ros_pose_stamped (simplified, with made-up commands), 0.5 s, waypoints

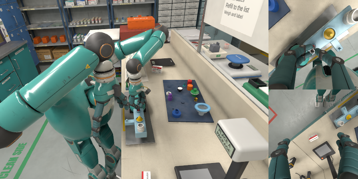R 384 -214 325, 0 0 -100, 0 100 0, 126, tips 0 -75 146, 12 74 147, -12 74 147. L 302 91 130, 4 4 -100, -15 -99 -4, 5, tips 0 12 145, 12 -9 147, -12 -10 146. Base. Camera 671 -517 694, -45 71 -54, 86 51 -5
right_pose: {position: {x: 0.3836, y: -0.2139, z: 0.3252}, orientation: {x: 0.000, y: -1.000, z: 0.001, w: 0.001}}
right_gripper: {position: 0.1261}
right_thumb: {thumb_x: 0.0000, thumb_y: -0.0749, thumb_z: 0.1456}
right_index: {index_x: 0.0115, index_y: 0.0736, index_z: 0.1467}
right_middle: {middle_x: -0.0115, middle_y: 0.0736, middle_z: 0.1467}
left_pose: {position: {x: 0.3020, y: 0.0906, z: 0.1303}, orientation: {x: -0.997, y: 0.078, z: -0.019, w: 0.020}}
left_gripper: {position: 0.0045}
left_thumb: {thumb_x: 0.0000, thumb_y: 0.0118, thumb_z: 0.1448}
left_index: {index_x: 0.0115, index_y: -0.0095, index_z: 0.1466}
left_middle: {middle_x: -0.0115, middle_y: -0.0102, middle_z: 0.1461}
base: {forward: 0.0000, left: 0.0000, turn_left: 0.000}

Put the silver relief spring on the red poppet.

right_pose: {position: {x: 0.3836, y: -0.2138, z: 0.3251}, orientation: {x: 0.000, y: -1.000, z: 0.001, w: 0.001}}
left_pose: {position: {x: 0.3018, y: 0.0900, z: 0.1156}, orientation: {x: -0.997, y: 0.078, z: -0.019, w: 0.019}}
left_gripper: {position: 0.0000}
left_thumb: {thumb_x: 0.0000, thumb_y: 0.0070, thumb_z: 0.1429}
left_index: {index_x: 0.0115, index_y: -0.0051, index_z: 0.1451}
left_middle: {middle_x: -0.0115, middle_y: -0.0082, middle_z: 0.1451}
